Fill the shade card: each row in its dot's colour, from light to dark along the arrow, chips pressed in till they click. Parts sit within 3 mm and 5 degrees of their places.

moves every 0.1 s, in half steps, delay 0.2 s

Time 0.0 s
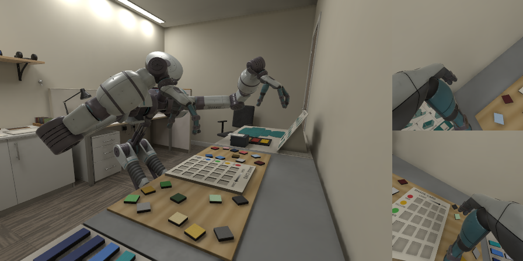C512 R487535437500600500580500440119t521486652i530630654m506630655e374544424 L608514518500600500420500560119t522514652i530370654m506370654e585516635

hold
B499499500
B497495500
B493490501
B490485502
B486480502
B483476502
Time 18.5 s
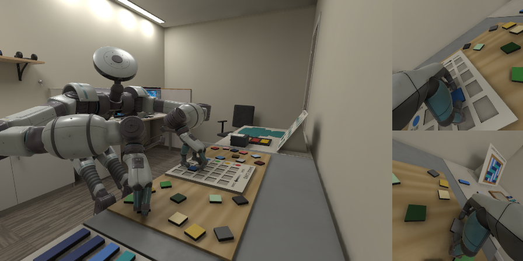C512 R460590381500600500529500404026t524526633i525591635m508554593e337543394 L499587454500600500411500547019t525470634i526416635m509445579e513534577

hold
Rt500503500i501497500 Lt500498499i501504499
Rt500507500i501493500 L500502500t500500501i500501500
Rt500510500i501490500 Lt500501500i500499500
Rt499500500i500499500m500500499 L500498500
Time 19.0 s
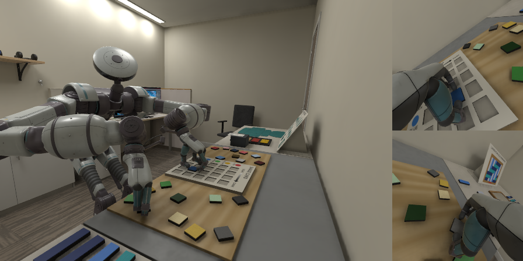C512 R460590381500600500529500404024t524527633i525589635m508554593e337543394 L499588454500600500411500546019t525470633i526415635m509445579e513534577

Rt500501499i500499499m500500497 L500484500502500504500t500502500i500498500
Rt500503498i500497498m500499496 L499472502504500505500t500502500i500498500
Rt500502499i500498499m500500496 L482476517506500509500t500504500i499495500m500501506e503482507
Rt501505499i501496499m500500496 L465492532507500512500m500502509e503490514
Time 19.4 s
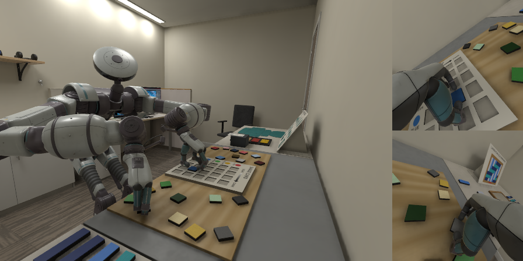C512 R460590381500600500529500404019t524530633i525585635m508554591e337543394 L499586454498600501411498547022t525471634i526414635m509445579e513534577

Ri501495499m500500496 L473514528504500509500m500502509e502506515
Rt501506499m500500496 L490534512m500499507e498520506
Ri501494498m500500496 L500540500m500499505e499518502
Rm500500496 L498536499502500501500
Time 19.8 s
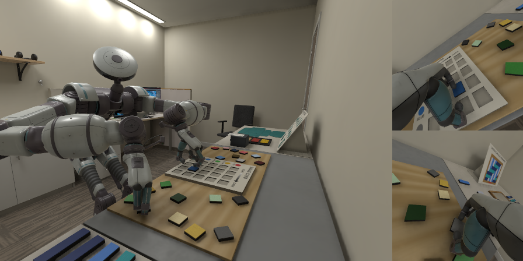C512 R460590381500600500529500404019t524531633i526585635m508554586e337543394 L494586459493600504412492546026t525475633i525409635m509447588e514532579

Rm500500496 L496534500
Rm500501497 L496524500i499497505
L496494500i499497505
R502502497 L500466500i499496506
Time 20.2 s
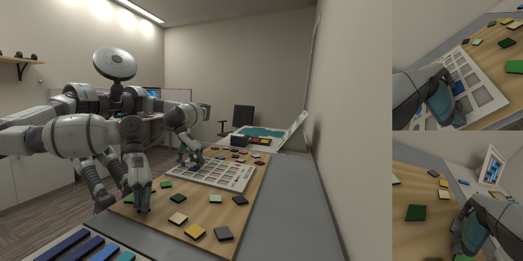C512 R460590381500600500529500404018t524531634i526585635m509554581e337543394 L494588459494600502411494546026t525475633i525411631m509446592e513534579

R501488498 L519460507503502502500
R501472503500498500500 L540470519500504500500i500500499e506480532
R507462519500492500500m500501499 L564488534498506499500t499499500i500502498m500500501e508486555
R514462537499486502500 L580496542498508499500e508492569
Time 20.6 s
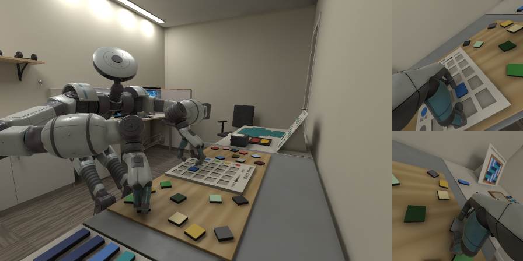C512 R460588381500600500529500404019t524531634i526585635m508555580e337543394 L496582460493600504412492547028t525475633i524407637m509446592e514532580

R524472563499480502500 L591500546498508499500e506498573
R531480581500478500500 L594500546498508496500e504498576
R534492592500478500500 L596502547498506496500e502500572
R534496595500478500500 L596500547498506496500e499502568
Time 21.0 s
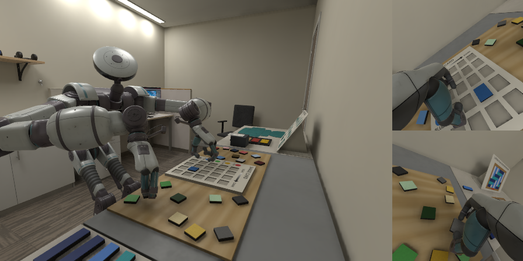C512 R465581393500600500541500409019t524531634i526585635m508556579e340541394 L516581469495600503415494552026t524474633i525409636m509446593e516530597

R535500598502478501500 L596500547498506499500e498500563
R535500598502476501500 L596500547497506498500e496500562
R537502599502476501500 L596500547498508496500e495500556
R538500597503478499500 L593500547498508496500e494502551
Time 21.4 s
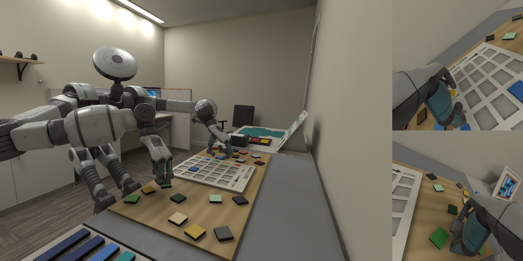C512 R472581413500600499556500417019t524531634i526585635m508556579e349543395 L536581479497600502417496556026t524474633i525409636m509446593e515530610

R536500596501478498500 L594500546498506496500e495498542
R535500598500478500500 L588502544498506496500
R535500598502476501500 L572510536498506496500
R537500599502476501500 L554520527497506498500
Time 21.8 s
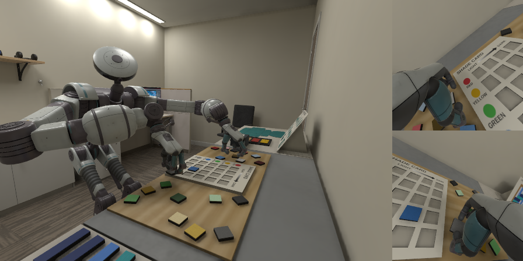C512 R479581434500600499568499427019t524531634i526585635m508556579e361545397 L555581488499600501421498561026t524474633i525409636m509446593e514530618

R535500598500478500500 L529524514
R535500598501478498500 L511520505
R535500594503478499500 L500512500
R531502589503478499500
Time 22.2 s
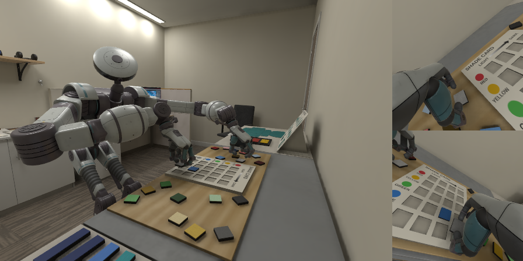C512 R486581452500600499578500438019t524531634i526585635m508556579e371546400 L563585492499600500422500563026t524474633i525409636m509446593e513532621

R527506574500478500500
R519514555500480500500
R511518531
R504518512501496498500
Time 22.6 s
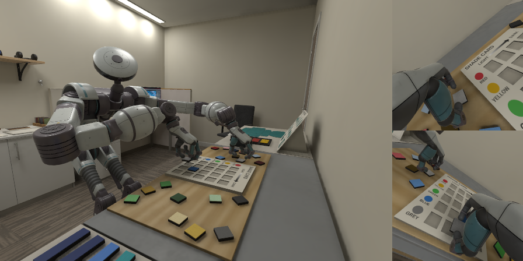C512 R493582470499600499588500453019t524531634i526585635m508556579e385548406 L563586492500600500422500563026t524474633i525409636m509446593e513532621

hold
hold
hold
hold
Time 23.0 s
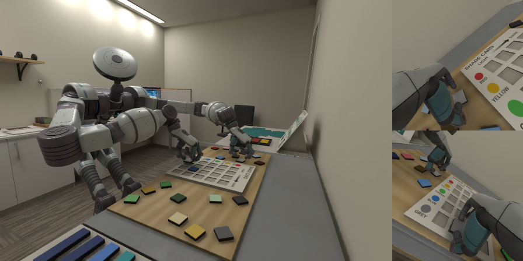C512 R493584472500600499589500454019t524531634i526585635m508556579e385549407 L563586492500600500422500563026t524474633i525409636m509446593e513532621

R501508498 L503508499
R502514497502502501500 L504516498
R501514498 L501520498
R500510500500502500500 L501516498
R500510500 L500512500
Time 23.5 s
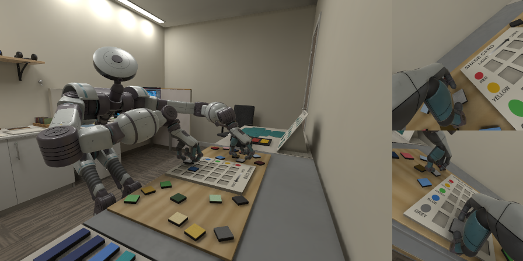C512 R494586472500600500588500453019t524531634i526585635m508556579e385550407 L563588492500600500422500563026t524474633i525409636m509446593e513534621

R500510500 L500508500
hold
hold
hold
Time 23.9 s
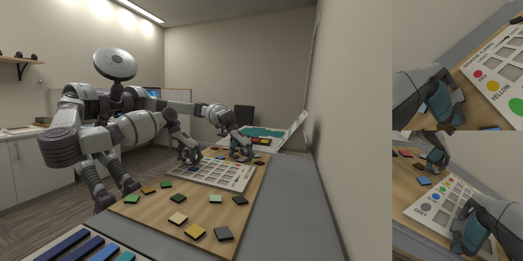C512 R494588472500600500588500453019t524531634i526585635m508556579e385551407 L563590492500600500422500563026t524474633i525409636m509446593e513534621

R500504500t500503499i500497500 Lt500496500i500504500
R500502500t500501500i500499500 L500500500t500493500i501507500
Rt500499500i500501500 Lt501490500
R500498500 Li501506500
R500484500501500503500t500498500i500502500 Lt500503499i500502499
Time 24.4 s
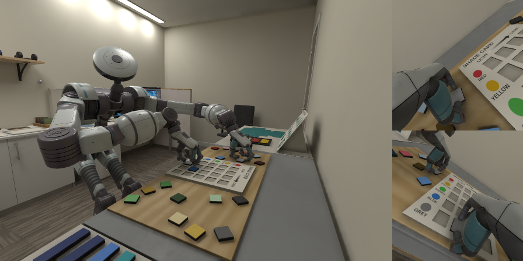C512 R494587472500600500588500453020t524531634i526585635m508556579e385551407 L563590492500600500422500563018t524469634i525414636m509446593e513534621

R497472501504500505500t500498500i500502500 Lt501501498i501504498m500500497
R476476504506500509500t500496500i499504500m500499504 Lt501498497i501506497m500501496
R456490510507500512500m500498508 Li501504498m500500496
R464514508504500509500m500498509 Lt500494499i501506499m500500496
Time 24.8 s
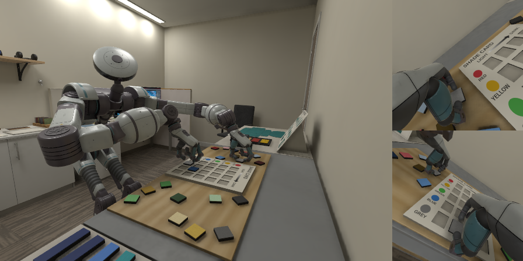C512 R493584472497600502588503453023t524529633i526587635m508556579e385549407 L563590492500600500422500563019t524471633i526416635m509446591e513534621

R485534505i500501500m500500507 Lm500500496
R497540501m500500506 Lm500500496
R500536500 Lt500495498m500500496
R499534502m500500502
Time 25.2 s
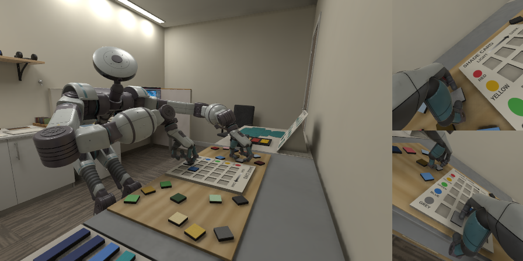C512 R487587473494600504588507453025t524526633i525589633m508554590e383550406 L563590492500600500422500563018t525470634i526416636m509446585e513534621

R496524502i499503504 Lm500500496
R497494501i499504505
R499464497i499504506
R510460478500512504500 Lm500498498
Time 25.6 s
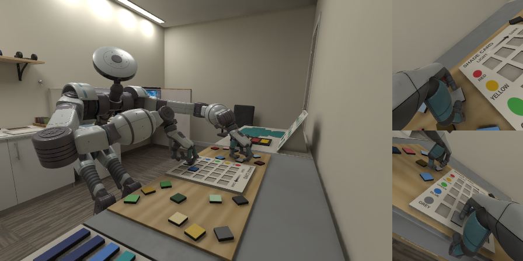C512 R487587473495600504588507453026t524526633i525590634m508554592e382550405 L563590492500600500422500563018t525470634i526416636m509446581e513534621

R519470455499528502500i500499500
R529492428499536502500i500498498
R537498408497538501500m500500501 L500500500
R542500396497540498500 L500488500e501486503
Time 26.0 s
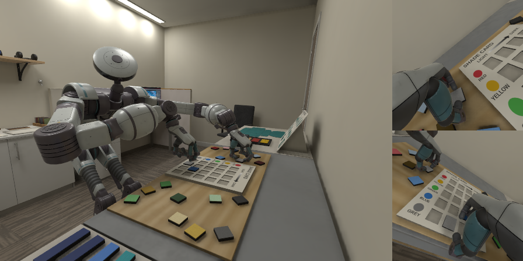C512 R490581465494600505579508439027t524526633i524591636m508554592e384546405 L563590492500600500422500563019t525470634i526416636m509444579e513534621

R542500394495540497500 L498472499
R543500392495540497500 L482460498500498500500
R543500392494540498500 L460462496500496500500
R543500392494540498500 L434472491500494500500
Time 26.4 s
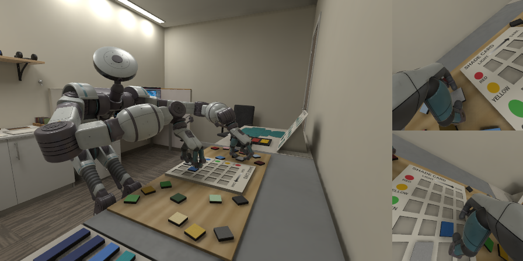C512 R498581445495600505562507421026t524526633i525591635m508554593e385545405 L563586492500600500422500563019t525470634i526416636m509444579e513532621

R543500392495540497500 L415484489500492500500
R544500390495542497500 L402494487502490501500e502494494
R545500391495542497500e536462514 L397498487502492501500e503494488
R543500395492540497500e541458517 L395500486502492501500e505498482
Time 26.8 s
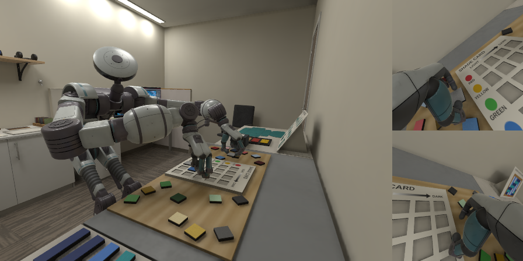C512 R507581423497600504536505407026t524526633i525591635m508554593e389543407 L548581490500600499419501559019t525470634i526416636m509444579e513531622

R540498400492538497500 L395500486502492501500e504500474
R533510419495538497500 L395500486502492501500e505502470
R525520438495534497500e539490525 L395500486502492501500e505502465
R514524466494520498500e525486513 L397502487502492501500e505504458
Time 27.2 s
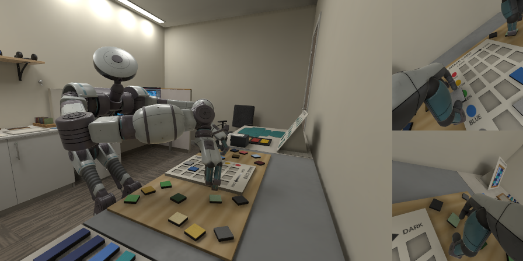C512 R516581400499600502504502400026t524526633i525591635m508554593e400537412 L523581487501600499415501553019t525470634i526416636m509444579e514530617

R506518487e508486503 L402502487502492501500e506504454
R501510498 L419506489502492501500e504508457
L442512491502494501500e502506463
L467518496502496501500
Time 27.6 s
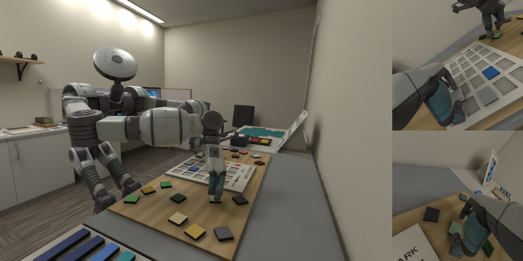C512 R518585395499600500495500400026t524526633i525591635m508554593e404534414 L504581485501600499412501547019t525470634i526416636m509444579e515532609

L487520499
R502500501 L498512499
hold
hold
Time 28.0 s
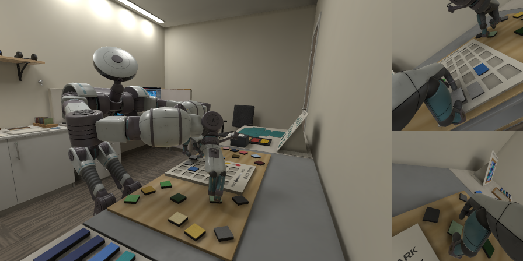C512 R518585395500600500496500400026t524526633i525591635m508554593e403535414 L500585484500600500411500546019t525470634i526416636m509444579e515533606

hold
R500508500 L500504500
R500516500500498500500 L502510501500498500500
R500518500 L502512501
R500516500 L500510500
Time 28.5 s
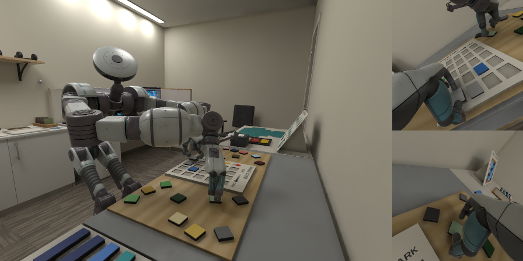C512 R518586395500600500496500400026t524526633i525591635m508554593e403535414 L500585484500600500411500546019t525470634i526416636m509444579e515534606

R500510500 L498510499
R500508500 L500510500
L500506500
L500504500
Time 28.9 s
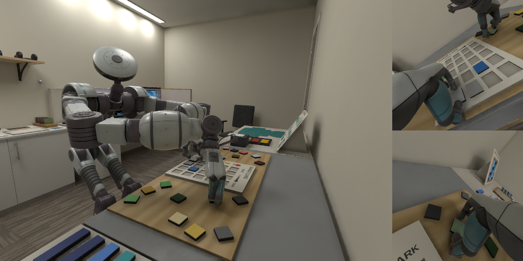C512 R518589395500600500497500400026t524526633i525591635m508554593e403536414 L500588484500600500411500545019t524470634i526416636m509444579e515535606

hold
hold
R500500500t500504500i501496500 L500502500t500498499i500503499
Rt500507500i501493500 Lt499500500i500501500
Rt500510500 L500500500t500501500i500499500
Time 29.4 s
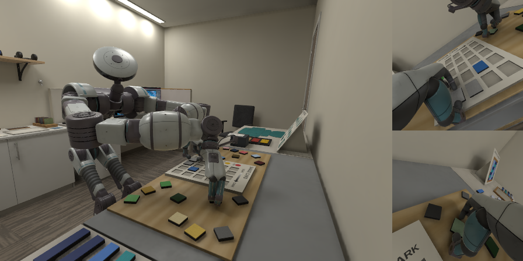C512 R518590395500600500497500400025t524526633i525590635m508554593e403537414 L500588484500600500411500545019t525470634i526416636m509444579e515535606

Ri501495500 L500496500
Rt500498499i500498499 L500484500501500503500t500502500i500498500
Rt500499498i500496498m500500497 L497472501503500507500t500503500i499496500m500501503
Rm500499496 L480476516505500510500t500504500i499494500m500502508e501482506
